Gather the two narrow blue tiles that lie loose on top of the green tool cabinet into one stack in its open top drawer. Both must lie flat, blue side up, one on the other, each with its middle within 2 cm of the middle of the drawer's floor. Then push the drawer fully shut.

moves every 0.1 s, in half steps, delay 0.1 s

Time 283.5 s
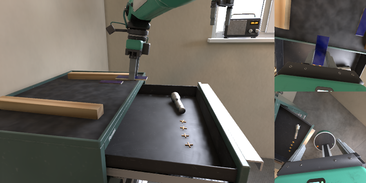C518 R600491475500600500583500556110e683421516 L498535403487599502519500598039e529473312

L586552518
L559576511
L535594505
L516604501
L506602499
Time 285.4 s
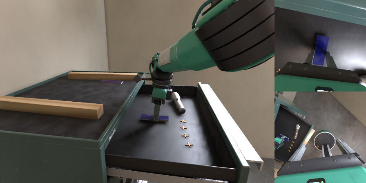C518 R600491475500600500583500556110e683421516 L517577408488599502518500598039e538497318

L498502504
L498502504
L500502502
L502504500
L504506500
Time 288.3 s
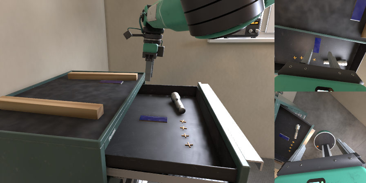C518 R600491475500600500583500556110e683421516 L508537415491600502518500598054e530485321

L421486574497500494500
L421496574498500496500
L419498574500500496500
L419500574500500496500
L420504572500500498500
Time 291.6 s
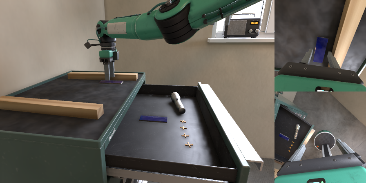C518 R600491475500600500583500556110e683421516 L467547452500600500519500598054e528490380

L504508500
L504508498
L504508498
L504508498
L504506500
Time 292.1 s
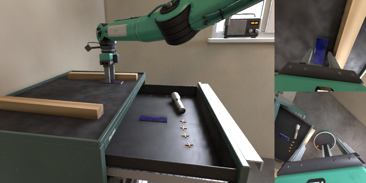C518 R600491475500600500583500556110e683421516 L467550452500600500519500598054e529491381

L504506500
L504506500
L504506498
L504496498
hold
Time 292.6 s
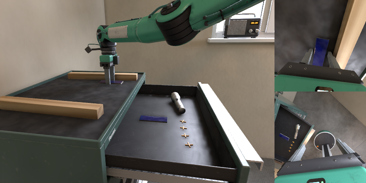C518 R600490475500600500583500556110e683421516 L467552452500600500519500598054e529491381

hold
hold
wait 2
L504496500500500500474
hold
hold
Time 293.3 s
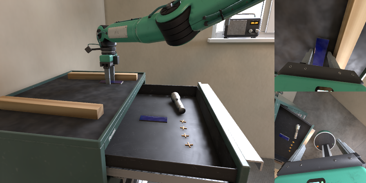C518 R600491475500600500583500556110e683421516 L467552452500600500519500598041e529491381

hold
L504498498
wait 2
L504478498
L506458497
L513436489
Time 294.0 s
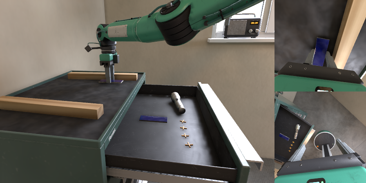C518 R600491475500600500583500556110e683421516 L467549452500600500519500598039e529491381

L528426477
L550434455
L570454437
L581476426
L585490424e504512397
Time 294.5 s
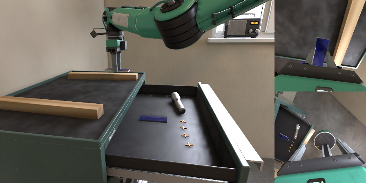C518 R600491475500600500583500556110e683421516 L479535441499600500519500598039e526492364

L585496424e507504399
L587498424e509496403
L587500424
L585504424
L582522428
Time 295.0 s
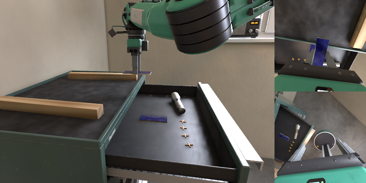C518 R600491475500600500583500556110e683421516 L503535420499600500519500598039e529491330

L574544435
L556572451
L535594471
L517606486
L508604495
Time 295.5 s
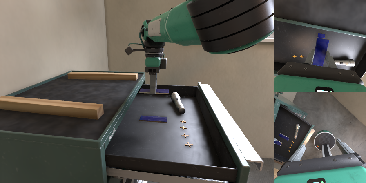C518 R600490475500600500583500556110e683421516 L515553409500600500519500598039e534490318

L504594498
L504576498
L504556498
L504538500
L502518500
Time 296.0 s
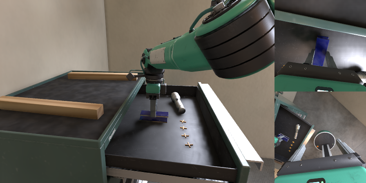C518 R600491475500600500583500556110e683421516 L515574409500600500519500598039e539500320

L502504500
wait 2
L502498498
L502504498
L502508500
L504508500
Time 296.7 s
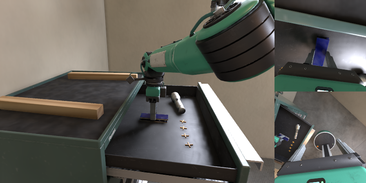C518 R600491475500600500583500556110e683421516 L515577409500600500519500598039e539502321

L504504500
L502498500
hold
hold
L504498500
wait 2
L504498498500500500515
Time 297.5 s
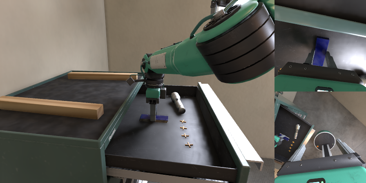C518 R600491475500600500583500556110e683421516 L515578409500600500519500598039e540502321

hold
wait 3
L502496500
hold
hold
L502494500
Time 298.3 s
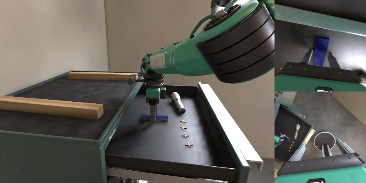C518 R600491475500600500583500556110e683421516 L515578409500600500519500598054e540502321

L502476500
L502454500
L504428500
L512410499500500500495
L532404499500500502500
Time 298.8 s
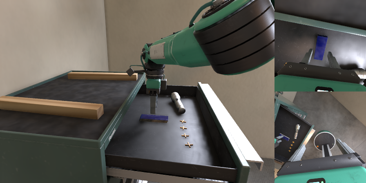C518 R600491475500600500583500556110e683421516 L515566409500600500519500598054e538498319

L558410501500500504488
L582432500503500508500
L600456501503500510488
L610478500501500510500
L612490500501500510488
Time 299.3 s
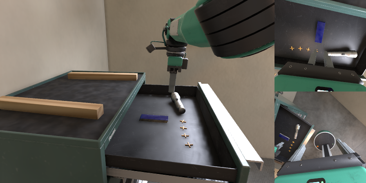C518 R600491475500600500583500556110e683421516 L534549409493600502519500598025e536492315

L615498501503500510500
L615498501503500512487
L615498501501500512500
L615498501501500512500
L615500501503500510500
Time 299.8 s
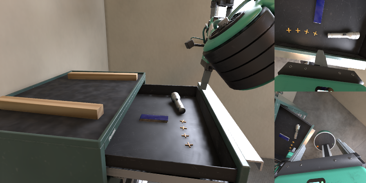C518 R600491475500600500583500556110e683421516 L564548409483598503519500598000e542504319

L610506500503500510500
L602526498501500510500e552566541
L586546500501500508500
L544560502
L500560502
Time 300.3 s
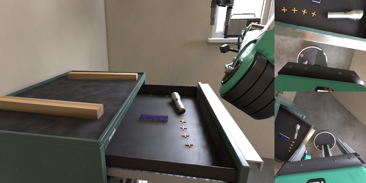C518 R600491475500600500583500556110e683421516 L589556410475597505518499598000e556522329

L474542502
L468520505
L468506505
L469500507
L463496508
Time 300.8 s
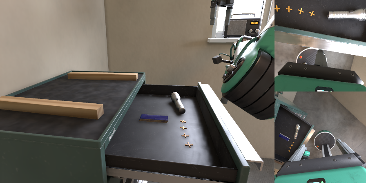C518 R600491475500600500583500556110e683421516 L582564411475597505518500598000e555521326

L455496510
L445498511e470474499
L435498512
L421498515
L413498516
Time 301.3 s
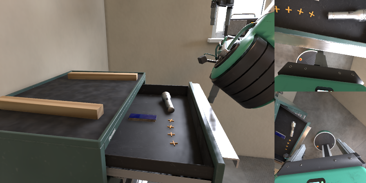C518 R600491475500600500583500556110e683421516 L569564414476597505519500598000e549515325

L403498517
L397498518
L393498520
L393498520
L399496517
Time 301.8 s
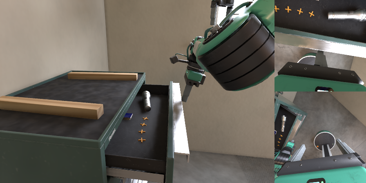C518 R600491475500600500583500556110e683421516 L543564419475597505519499598000e542506324

L405496517e479478514
L415496514
L425496513
L439498510
L449496509
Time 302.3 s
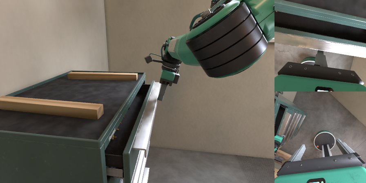C518 R600491475500600500583500556110e683421516 L521564423475597505519500598000e537501327

L461496508
L470496505
L478498504
L486498503
L494498501
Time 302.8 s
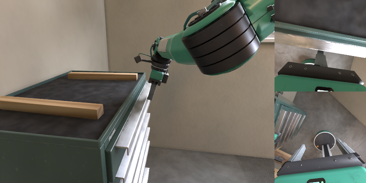C518 R600491475500600500583500556110e683421516 L511564425475597505518500598000e536501329

hold
hold
hold
L502498500
L498498500
L494498503
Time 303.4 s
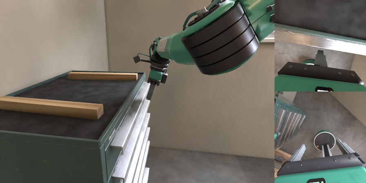C518 R600491475500600500583500556110e683421516 L511564425475597505519500598000e535501329

L492496503
L492496501
L494496501
L494498501
L492498501
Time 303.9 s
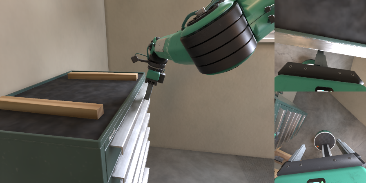C518 R600491475500600500583500556110e683421516 L509564425475597505519500598000e535501330

L490498501
L500500500500500500500
L500498500
L500498500500500502500
hold
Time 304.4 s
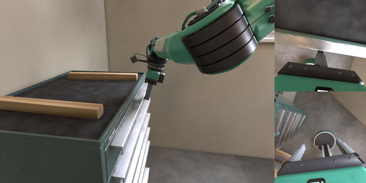C518 R600491475500600500583500556110e683421516 L509564425476597505519500598000e535501330

hold
hold
L514494497
L531490493
L551480489
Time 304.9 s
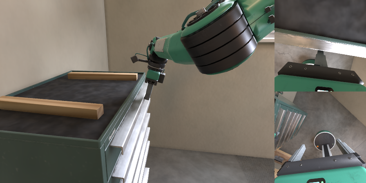C518 R600491475500600500583500556110e683421516 L510563425475597505519500598000e535501329

L565466488500500502520
L575450485
L575440485500500500540
L567434488500500500530
L557434489500500500539
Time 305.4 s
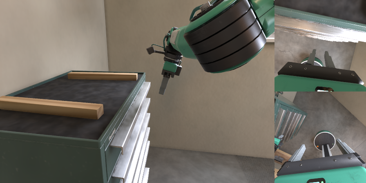C518 R600490475500600500583500556110e683421516 L526554422474596505519500598041e535499326

L543446492
L533460493
L520476496
hold
hold
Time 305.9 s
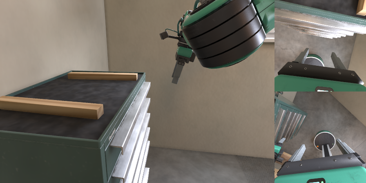C518 R600491475500600500583500556110e683421516 L536542420474596505519499598080e534497325

hold
hold
hold
hold
hold
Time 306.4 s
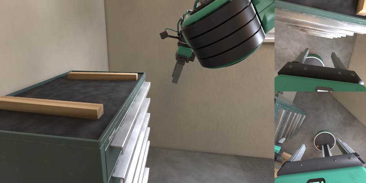C518 R600491475500600500583500556110e683421516 L536542420474597505519500598080e534497325

hold
hold
hold
hold
hold
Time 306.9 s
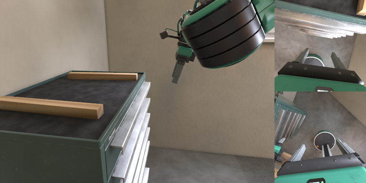C518 R600491475500600500583500556110e683421516 L536542420474597505519500598080e534497325

done
